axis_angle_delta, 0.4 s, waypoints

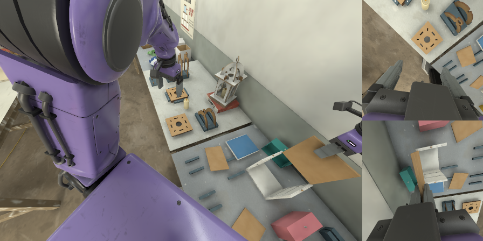R 490 -268 305, 1 0 -100, -81 59 0, 10. L 440 321 327, 1 0 -100, 0 -100 0, 94. Base. Camera 111 40 689, 48 32 -81, 55 -83 0

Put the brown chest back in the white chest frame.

right position: 0.1 0.0 -10.2; gripper: 0.0
left position: 0.0 0.0 0.0
base: 0.0 0.0 0.0
